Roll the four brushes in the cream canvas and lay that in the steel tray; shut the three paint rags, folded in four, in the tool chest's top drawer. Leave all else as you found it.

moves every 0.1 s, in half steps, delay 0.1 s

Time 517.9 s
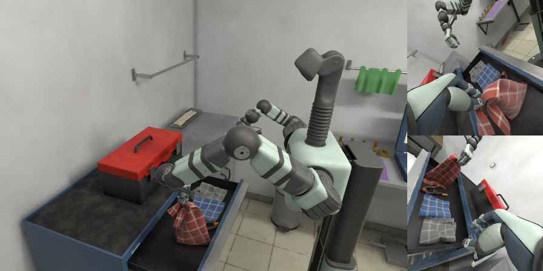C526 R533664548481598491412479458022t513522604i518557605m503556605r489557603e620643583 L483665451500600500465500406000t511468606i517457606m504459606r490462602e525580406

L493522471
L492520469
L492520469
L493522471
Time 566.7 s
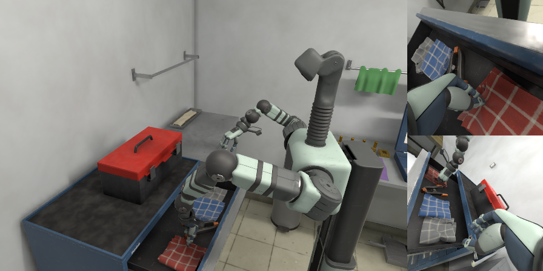C526 R533664549481598491412479458022t513522604i518557605m503556605r489557603e620643583 L489712447479590462456457421000t513467606i514456606m506462553r491464547e514602414

L512498498506506497500
hold
L502500498
hold
hold
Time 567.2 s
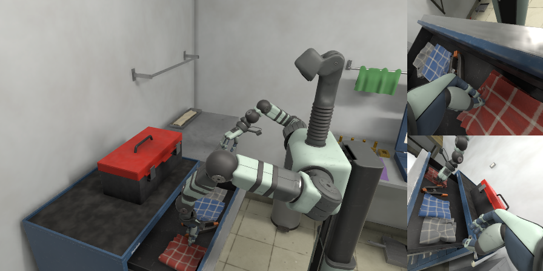C526 R533664549481598491412479458022t513522604i518557605m503556605r489557603e620643583 L490712448479591465453459422000t513467606i514456606m506462553r491464547e514602413

Lt501484494i502515494m500500501r500500501
Lt500497497i500501498m500500505r500501504
Lt499509499i497490500m500501507r500500506
Lt499511499i496487499m500500505r500502507
Lt500512499i497488499m500500505r500501504
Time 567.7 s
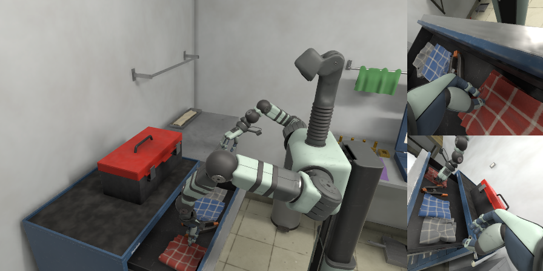C526 R533664548481598491412479458022t513522604i518557605m503556605r489557603e620643583 L490712447479591465453459422000t513468604i515454605m506463557r491465551e514602413

Lt500506500i499494500m500500502r500501503
Lt500502500m500500502r500500501
Lm500500501
Li500501500
hold
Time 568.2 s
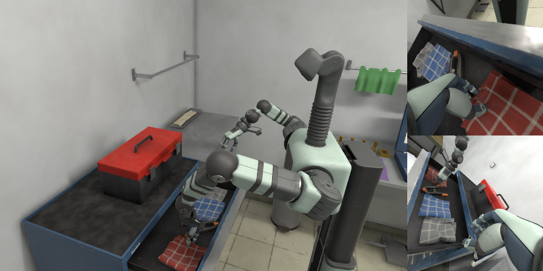C526 R533664549481598491412479458022t513522604i518557605m503556605r489557603e620643583 L490712447479591465453459422013t513479604i512443605m506463562r491466555e514602413

hold
L504492501502498500500
L505482503e502492487
L504470501504494497500
L506464499506488497500
L505460495508482497500
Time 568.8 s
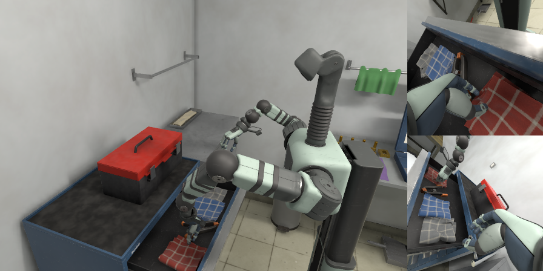C526 R533664549481598491412479458022t513522604i518557605m503556605r489557603e620643583 L490708448481592466456462419013t513479604i512443605m506463562r491466555e515599409

L504460491509480496500
L502458489509478496500
L502458489509478496500
L502460489508478497500
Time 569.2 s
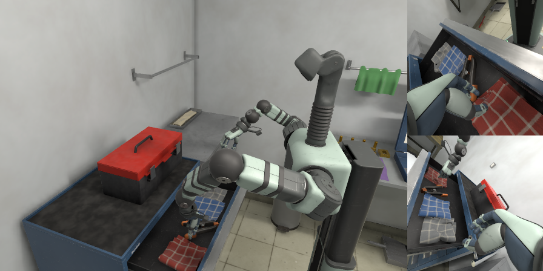C526 R533664548481598491412479458022t513522604i518557605m503556605r489557603e620643583 L491700447488594470466467412012t513479604i512443605m506463562r491466555e516595403

L502462489508478497500
L503468491508482497500
L503476493506488499500
L501486496502494500500
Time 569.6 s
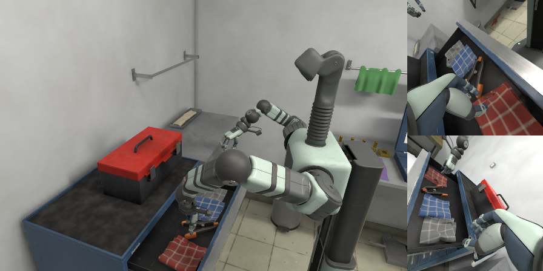C526 R533664548481598491412479458022t513522604i518557605m503556605r489557603e620643583 L492692446495597474481474405012t513479604i512443605m506463562r491466555e520591394

hold
hold
hold
hold
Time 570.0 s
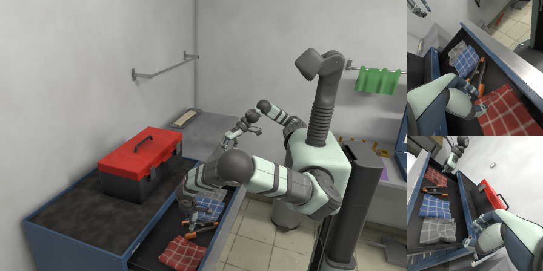C526 R533664549481598491412479458022t513522604i518557605m503556605r489557603e620643583 L492691446495597474482474405012t513479604i512443605m506463562r491466555e520591393

Lt500503501i500495501m499500504r500500501
Lt500513502i501486502m499498517r500501511
Lt500524501i501476501m498481536r499494532
Lt500527498i503477498m498454537r498463545
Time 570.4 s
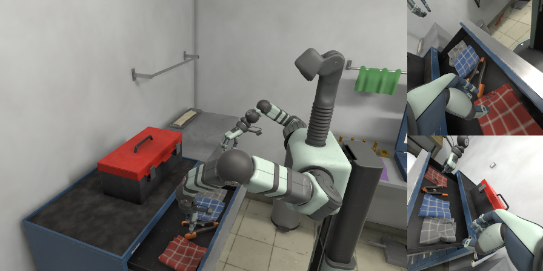C526 R533664548481598491412479458022t513522604i518557605m503556605r489557603e620643583 L492691445495597474482474405025t512486606i513433607m505463573r492468562e520591393

Lt500520497i505482497m499455524r498448535
Lm500466507r499456514
Lm500484500
Lr500488498
